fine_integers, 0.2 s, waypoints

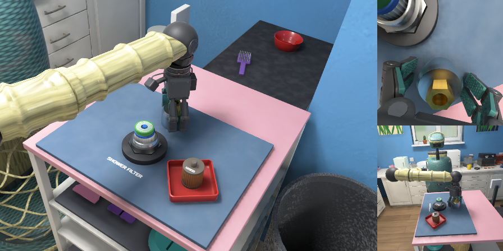R 643 119 897, 0 0 -100, -69 73 0, 94. Camera 1024 -532 1531, -34 67 -66, 85 52 8
64274,11890,89678,11631,-29182,-43,9386

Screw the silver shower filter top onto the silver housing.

64294,11879,89552,11642,-29184,-28,9384
